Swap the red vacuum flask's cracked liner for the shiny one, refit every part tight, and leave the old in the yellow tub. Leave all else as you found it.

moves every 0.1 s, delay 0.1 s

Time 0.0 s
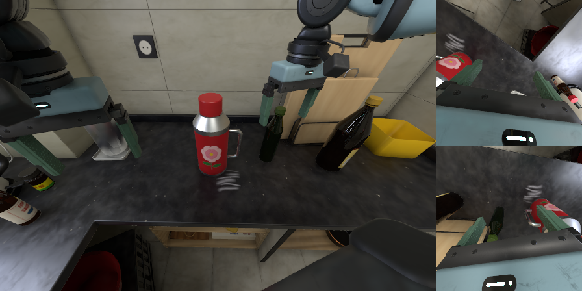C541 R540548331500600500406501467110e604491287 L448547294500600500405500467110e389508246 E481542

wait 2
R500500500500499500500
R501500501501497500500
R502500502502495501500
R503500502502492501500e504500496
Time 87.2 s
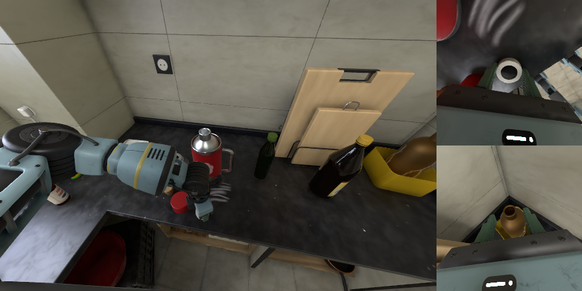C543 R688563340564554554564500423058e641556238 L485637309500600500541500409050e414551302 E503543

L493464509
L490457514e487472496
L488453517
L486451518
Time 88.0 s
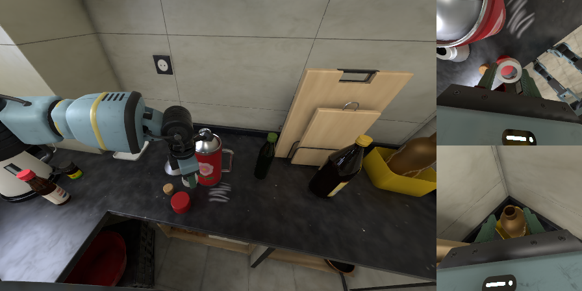C543 R688563340564554554564500423058e641556238 L475600322500600500541500409050e404533298 E503543

L491454521
L499457526
L508461532
L515466536501500501500
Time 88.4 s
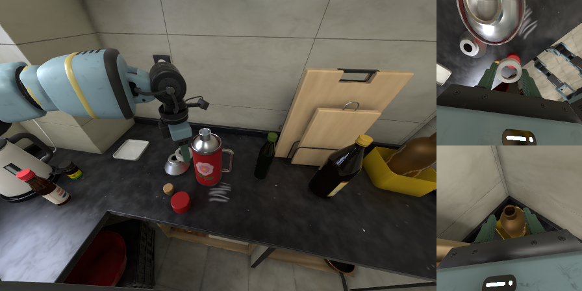C543 R688563340564554554564500423058e641556238 L473580332501600499541499409050e404524296 E503543

L518469537501500501500
L517474532
L513480525
L507489514
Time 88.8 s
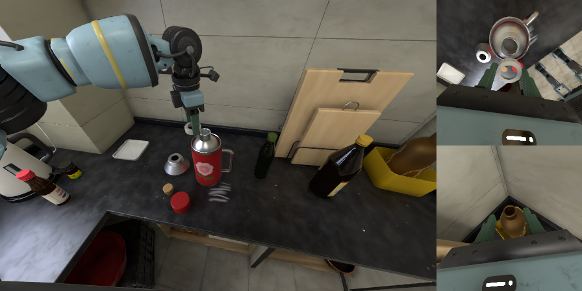C543 R688563340564555554564500423058e640556238 L480568346500600499541499409050e418519299 E503543

hold
hold
hold
hold
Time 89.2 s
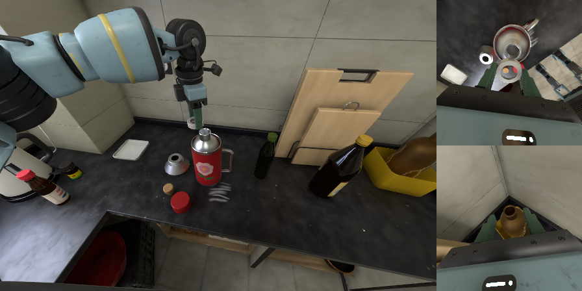C543 R688563340564554554564500423058e641556238 L482566348500600500541500409050e422519300 E503543

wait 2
L505505502
L510511504
L514516504
L513517504
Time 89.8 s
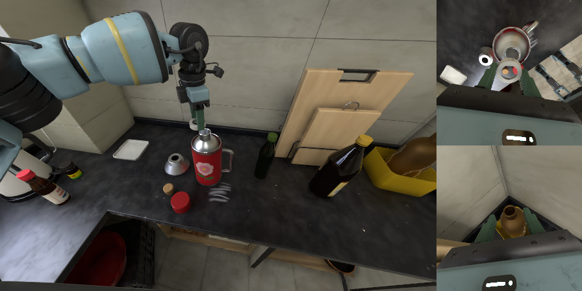C543 R688563340564554554564500423058e641556238 L484568349500600500541500409050e424520300 E503543

L509515503
L504513502
L501512500
L501510500
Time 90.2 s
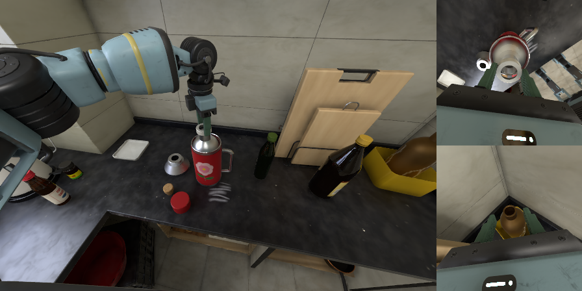C543 R688563340564554554564500423058e641556238 L488575351500600500541500409050e428523302 E503543

L500509500
L499506500
L499503500
hold
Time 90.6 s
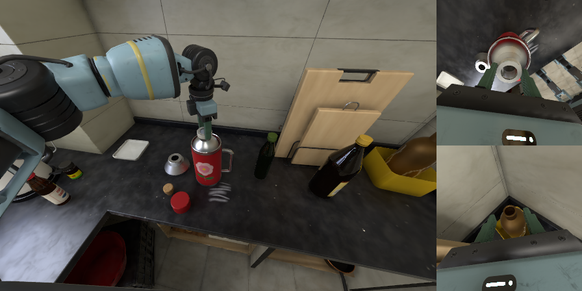C543 R688563340564554554564500423058e641556238 L488578351500600500541500409050e428525302 E503543

hold
L500500500
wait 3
L500500500500500500516
hold
hold
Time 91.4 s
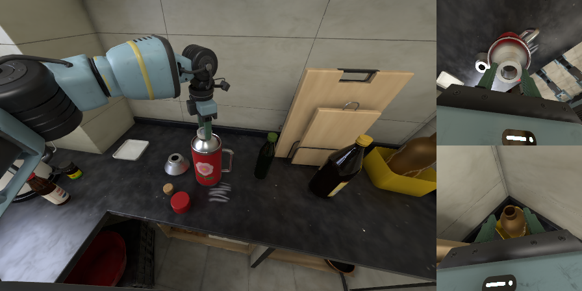C543 R688563340564554554564500423058e641556238 L488578351500600500541500409061e428525302 E503543

hold
L499498500
L498494500500499500500
L493488502500496500500
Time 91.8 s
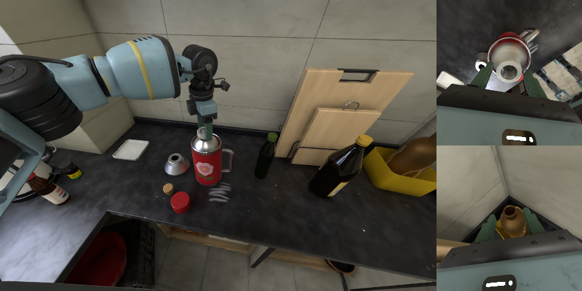C543 R688563340564554554564500423058e641556238 L488578351500600500541500409066e428525302 E503543

L484482506500489500500
L473480510500481500503
L462484513500474500500
L455492515500470500505
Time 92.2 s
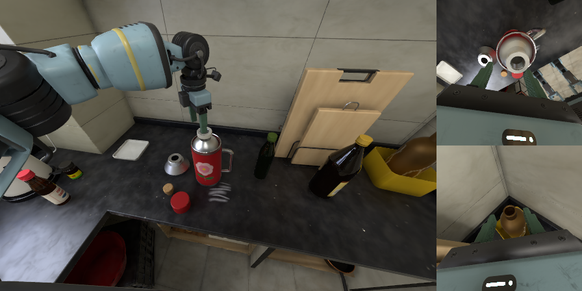C543 R688563340564554554564500423058e641556238 L479570354500600500559500419066e422521300 E503543

L454501516500468500500
L460512514500468500507
L471527510500469500500
L480538507500469500500
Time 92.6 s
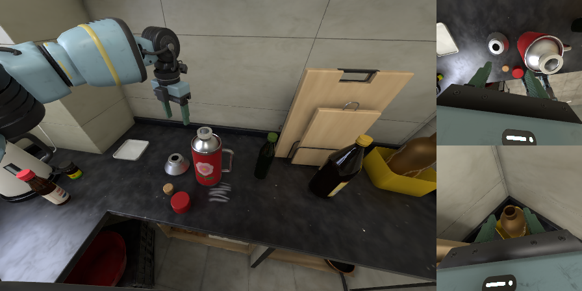C543 R688563340564554554564500423058e641556238 L462571359500600500587500451073e415522299 E503543

L487547504500468500500
L490551503500468500503e494518502
L491552503500468500500
L491551503500468500500
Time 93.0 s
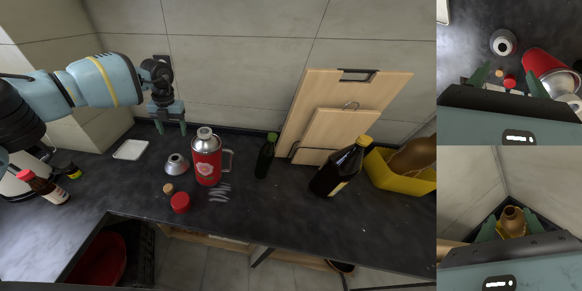C543 R688563340564554554564500423058e641556238 L456590362500600500600500496076e410530300 E503543

L490553503500468500500
L491548503500471500504
L493540502500475500500
L495529502501482500500
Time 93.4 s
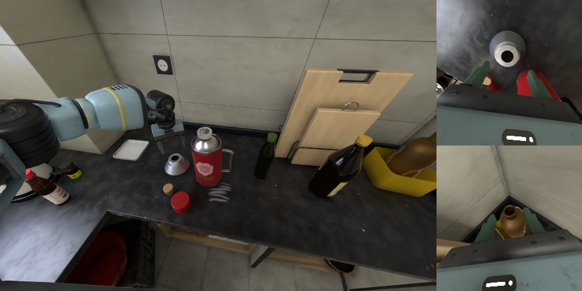C543 R688563340564554554564500423058e641556238 L451615363500600499589500546080e410543301 E503543

L498514501501491500500
L499503500
hold
hold
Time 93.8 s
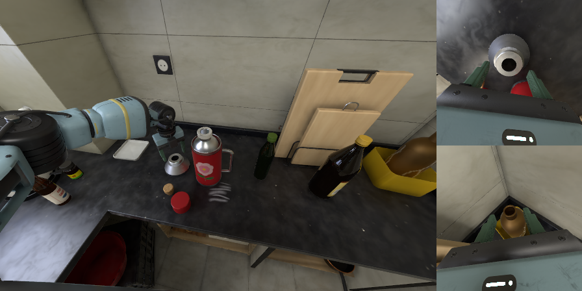C543 R688563340564554554564500423058e641556238 L450620364500600500582500557080e410545301 E503543

hold
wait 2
L499507501
L499515502
L499518501
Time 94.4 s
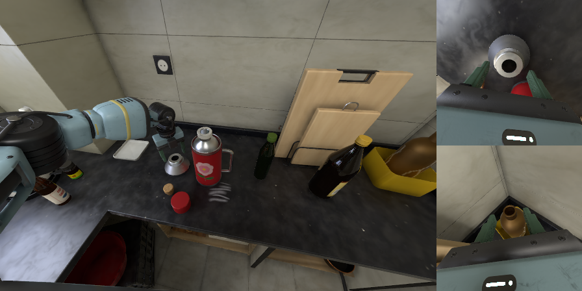C543 R688563340564554554564500423058e641556238 L450622364500600500582500557080e410545301 E503543

L499515500
L499509500
hold
hold
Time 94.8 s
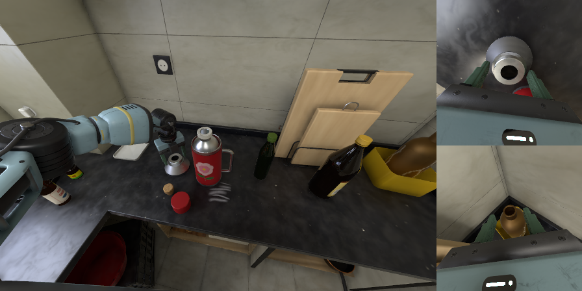C543 R688563340564554554564500423058e641556238 L450628364500600500582500557080e411549301 E503543

L500500500500500500460
L500500500500500500460
L500500500500500500460
L500500500500500500460
L500500500500500500490
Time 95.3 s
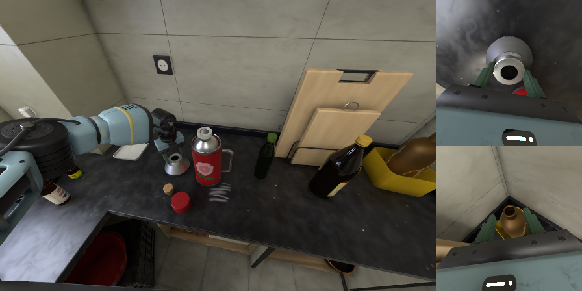C543 R688563340564554554564500423058e641556238 L450628364500600500582500557062e411549301 E503543

L500500500500500500490
L500500500500500500490
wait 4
R486498500500498499500 L500493500
R470497500501495499497 L501484500500499500500
R457495499501493499500 L501471500500495500500
R450494499501491499500 L501462499500491500500
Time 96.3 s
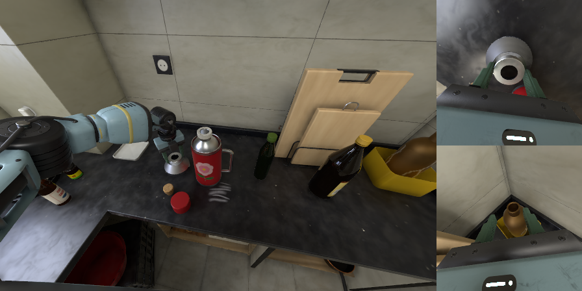C543 R681563340563553556567500426055e641556236 L450624364500600500582500557061e411547301 E503543

R446494499502490499500 L503454499500486500500
R444495500502490499500 L504451499499483500500e499470497
R444495500502490499500 L504448499499482500500
R444494500502490499497 L504448499500482500500
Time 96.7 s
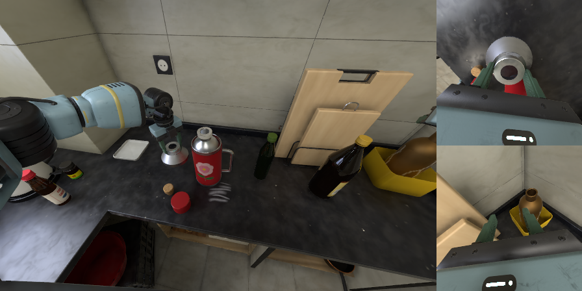C543 R655560340555550567578500437055e643554231 L451603364500600500567500574061e409533300 E503543

R445494499501491499500 L503448499500482500500
R444494499501491499500 L503448499499482500500
R444494500502490499500 L504448500500482500500
R444494500502490500497 L505449499500482500500
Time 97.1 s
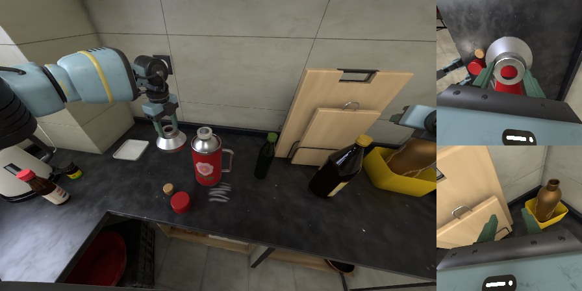C543 R634558339547548574585499447052e642556234 L452583363500600500547500588061e410525298 E503543

R445496499502490500500 L505450498500482500500
R444498499502490499500 L508454498500482500500
R446504499502491499500 L518465494500482500500
R448512499502491500500 L529477490500482501500
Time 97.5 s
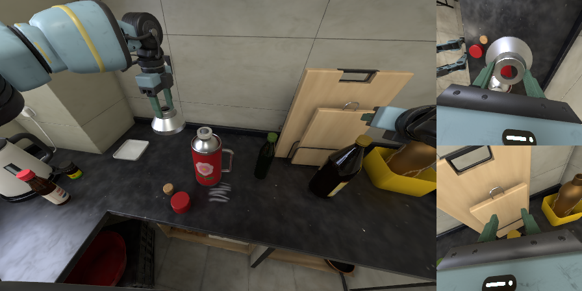C543 R610556339536545582592500460049e639561242 L455561363501600500521500598061e415515297 E503543

R451520499502490500500 L540489487500482501500
R452526498502490499496 L547496485500482500500
R452528498503490499500 L548503484500482499500
R452529498503490500500 L545506484500483499500e523494500
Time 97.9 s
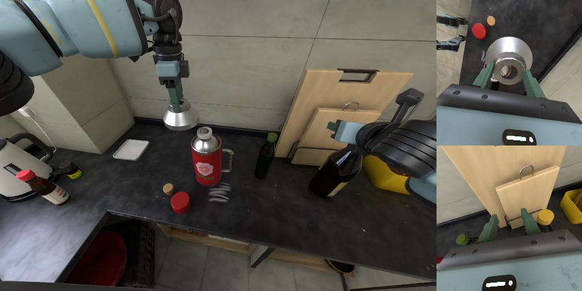C543 R588564339524542587596500473045e633568249 L471555357499600500494500600061e423511297 E503543

R452529498502490500500 L536511487500485500500
R451528498502491500500 L527512490500488500500
R451528498502491500500 L514509495499493499500
R451529498502490500496
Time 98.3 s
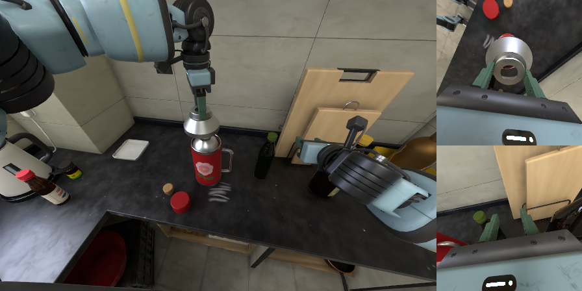C543 R567576338512539592599500487045e626579255 L487559351499600500471500596061e432509297 E503543

R452529498502490500500
R452529497503490500496 L500499500
R452529497503490500500
R452528497502490500500
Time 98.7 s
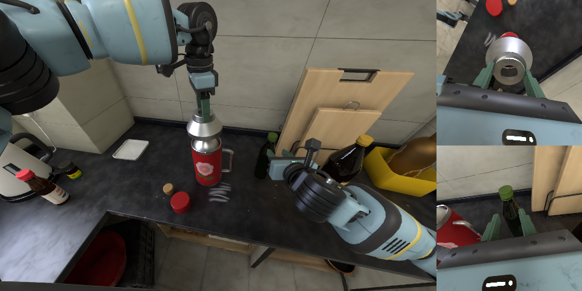C543 R546588337498535594600500502040e616590258 L488560351500600499469501595061e432510297 E503543

R451528497502490500500
R453527497502491501500
R460524497502492501497
R469518498502493500500
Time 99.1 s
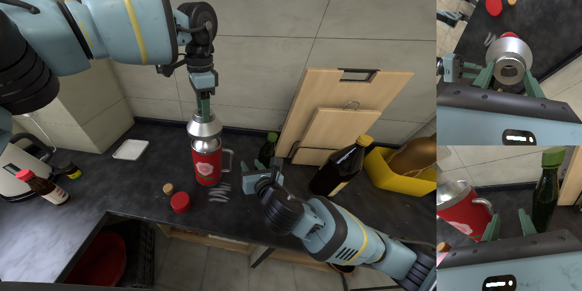C543 R525601336485532593599500516040e604599260 L488560351500600500469501595061e432510297 E503543

R483510499
hold
hold
hold
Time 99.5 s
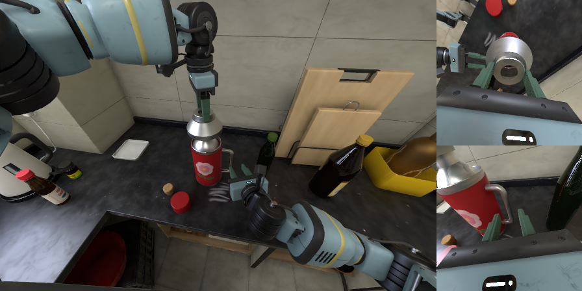C543 R517606336479531593598500522037e600602261 L488560351500600500469501595061e432510297 E503543

hold
R500500500
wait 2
R497504506 L500505500
R495509513 L500512500
R493512518 L500518500
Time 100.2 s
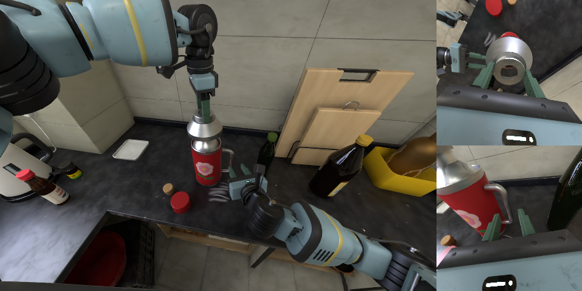C543 R516607338479531593598500522037e599603261 L488561351500600500469500595061e432510297 E503543

R493513520 L500520500
R493511520 L499521499
R495508519 L499519499
R495506518 L500515500
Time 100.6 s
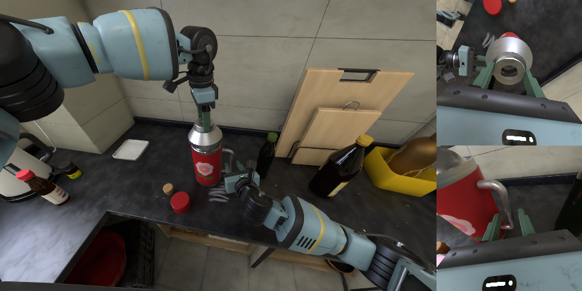C543 R513612347479531593598500522037e594603265 L488571351500600500469500595061e430514299 E503543

R496506517 L501512500
R497505514 L501509500
R498504511 L500506500
R498502506
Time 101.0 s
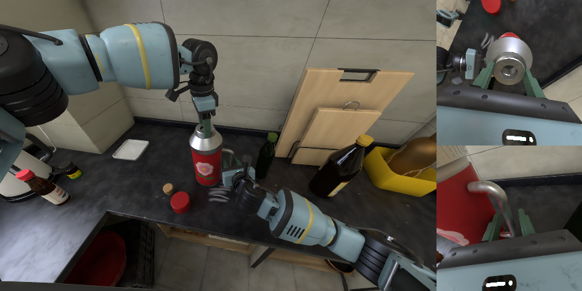C543 R511614354479531593598500522037e591603267 L488575351500600500469500595062e430516300 E503543

L499502500500500500500
hold
R500500500500500500463
hold
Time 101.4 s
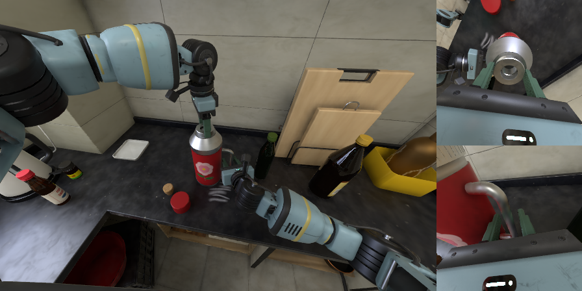C543 R511615354479531593598500522037e590603267 L488575351500600500469500595061e430516300 E503543

hold
hold
hold
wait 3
L500502500500508500500
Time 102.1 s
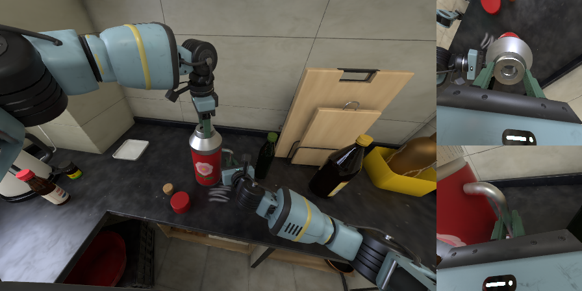C543 R511615354479531593598500522013e590602267 L488575351500600500469500595061e430516300 E503543

L500502500500517500500
L500502500500526500500
L500502500500534500500
L500502500500543500500
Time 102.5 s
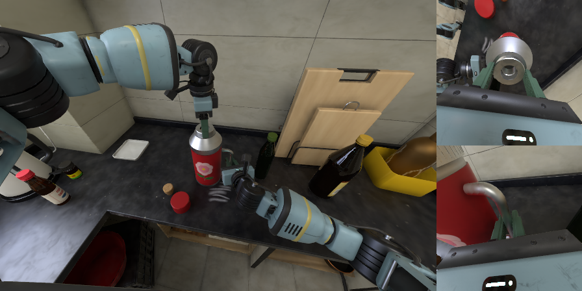C543 R511615354479531593598500522013e590603267 L488575351500600500498500600061e429517300 E503543

L500502499500550500500
L500502499500552500500
L500502499500552500500
L500502500500553500500
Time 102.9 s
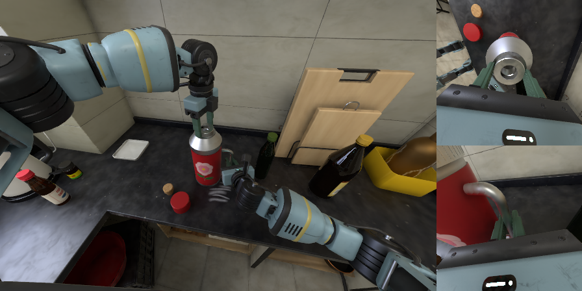C543 R511615354479531593598500522013e590603267 L488575351500600500557500582061e429520301 E503543

L500502499500553500500e498505501
L500502499500553500500
L500502499500553500500
L500502500500552500500
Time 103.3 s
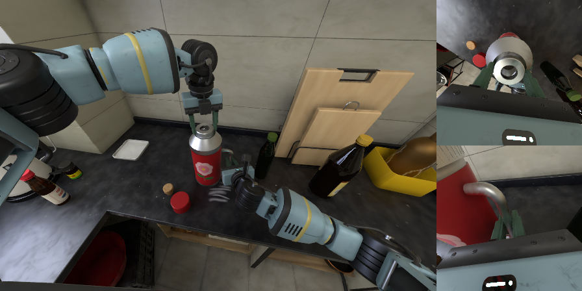C543 R511615354479530593598500522013e590603267 L488575351500600500598500518061e428522301 E503543

L499502500500552500500
L499502499500553500500
L499502499500553500500e499503501
L499502500500552500500
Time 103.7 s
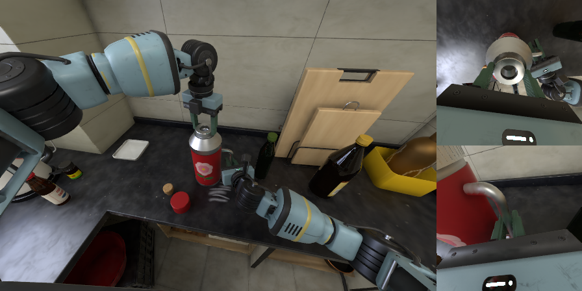C543 R511614354479531593598500522013e590602267 L488575351500600500577500436061e428525302 E503543

L499502500500552500500
L499502500500552501500
L499502500500552501500
L499502500500552500500
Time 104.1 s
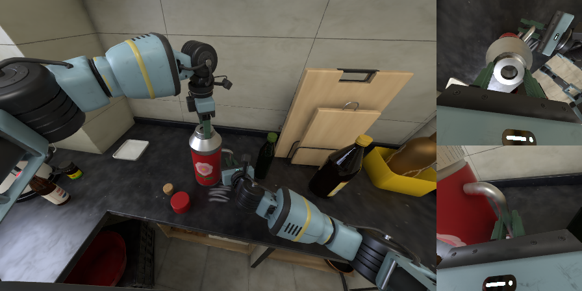C543 R511615354479531593598500522013e590603267 L488576351500600500519500402061e428526303 E503543

L499502500500552500500
L499502500501552500500
L499502500501551500500e498500500
L499502501500543500500
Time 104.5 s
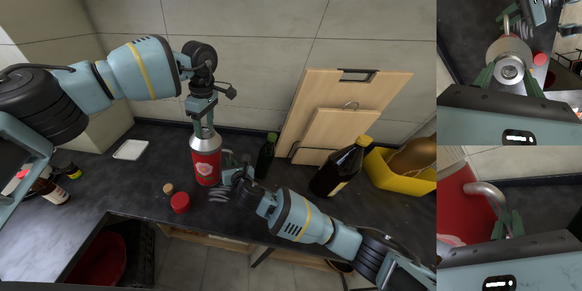C543 R511615354479531593598500522013e590603267 L488576351500600500445500417061e427528303 E503543

L499502501500531500500
L499502500500517500500
hold
hold
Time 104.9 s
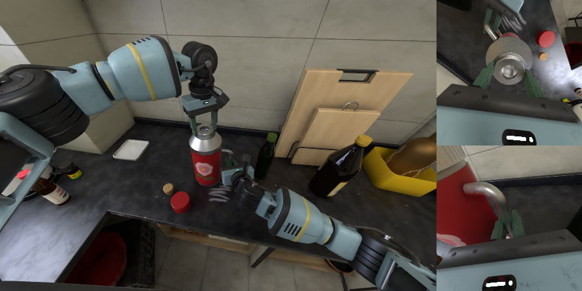C543 R511615355480531593598500522013e590603267 L488576351500600500412500452061e427529303 E503543

L500500500
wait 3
L499500500500500500514
hold
hold
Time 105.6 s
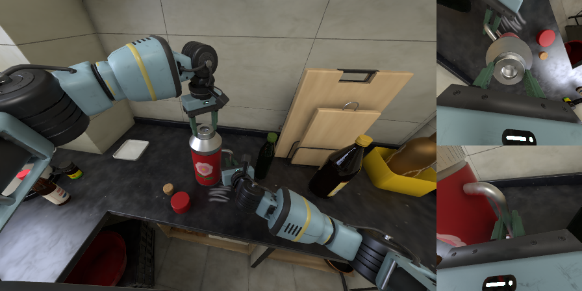C543 R511615354479531593598500522013e590603267 L488576351500600500412500452065e428529303 E503543

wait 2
L500501501
hold
L501500500500494500500
L500499500500485500500
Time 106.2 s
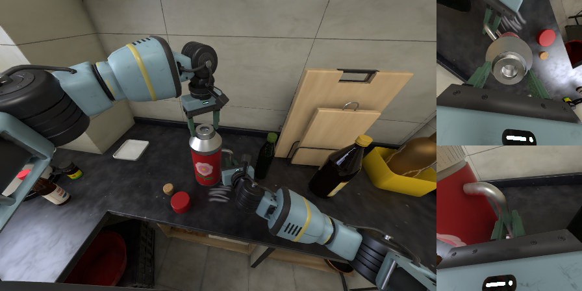C543 R511615354479531593598500522013e590603267 L488576351500600500412500452075e428529303 E503543

L500499500500470500500
L500499500500457500500
L500500500500451500500
L500500500500449500500
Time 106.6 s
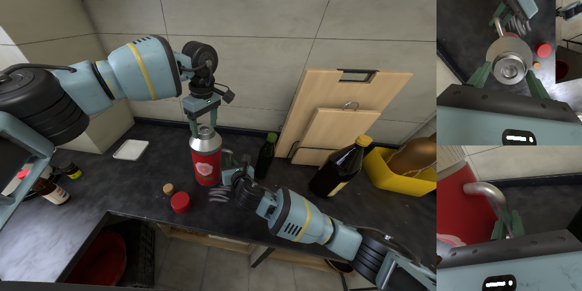C543 R511615354479531593598500522013e590603267 L488576351500600500440500420075e428528303 E503543

L500500500500449500500
L500500500500449500500
L499500500500449500500e499493498
L499500500501449500500
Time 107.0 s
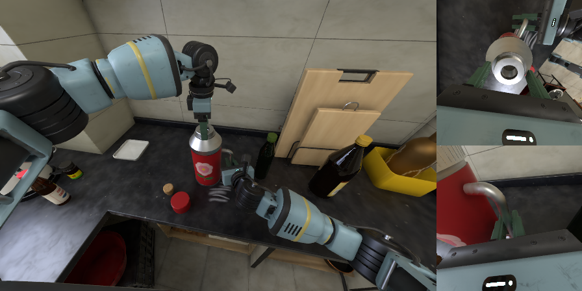C543 R511615354479531593598500522013e590603267 L488576351500600500512500401075e428527303 E503543

L500500500500449500500
L500500500500449500500
L500500500500449500500
L500500500500449500500
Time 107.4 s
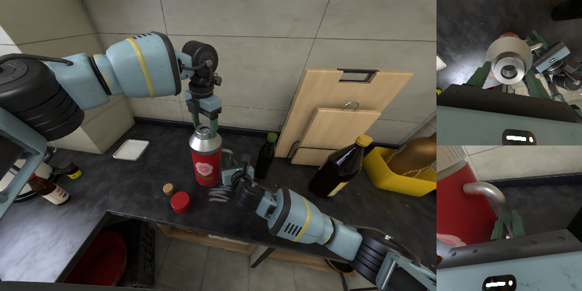C543 R511615354479531593598500522013e590603267 L488576351499600500578500437075e428525302 E503543

L500500500500449500500
L500500500500449500500
L500500500500450500500e501492497
L499500500500449500500
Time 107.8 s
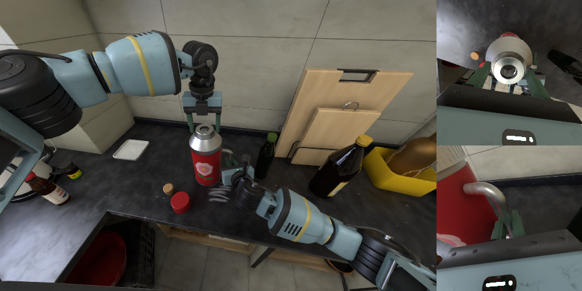C543 R511615354479531593598500522013e590603267 L488576351500600500600500509075e429523302 E503543

L500500500500449500500
L499500500500449500500
L500500500500449500500
L500500500500449500500
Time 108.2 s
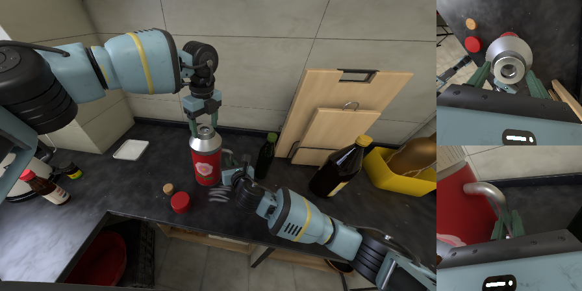C543 R511615354479531593598500522013e590603267 L488576351500600500566500575075e429520301 E503543

L500500500500449500500
L499500500500450500500
L500501500500460500500
L500502500500473500500
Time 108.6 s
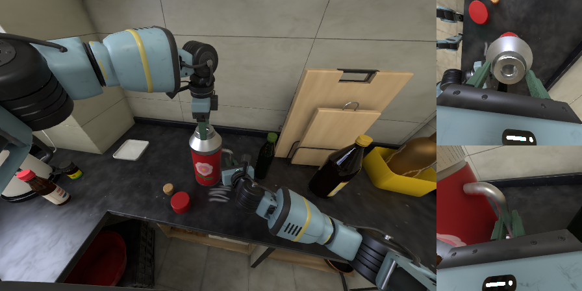C543 R511615354479531593598500522013e590603267 L488576351500600500488500599075e430518300 E503543

L500502500500485500500
hold
hold
L500500500500501500460
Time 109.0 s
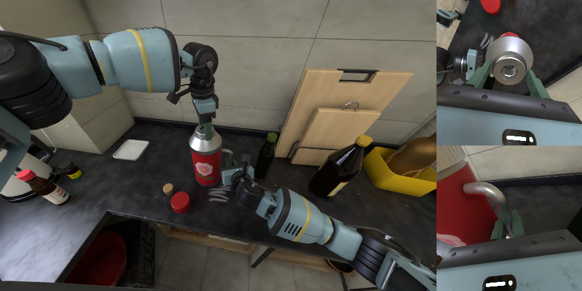C543 R511615354479531593598500522013e590603267 L488577351500600500469500595075e430518300 E503543

L500500500500500500460
L499500500500500500460
L499500500500500500490
L500500500500501500490
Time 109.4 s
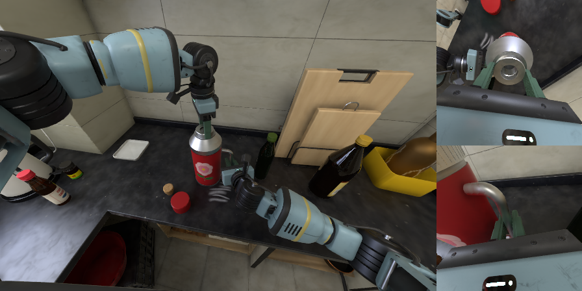C543 R511615354479531593598500522013e590603267 L488577351500600500469500595060e430518300 E503543

L500500500500510500490
L500500500500521500500
L500500500500535500500e499501500
L500500500500547500500
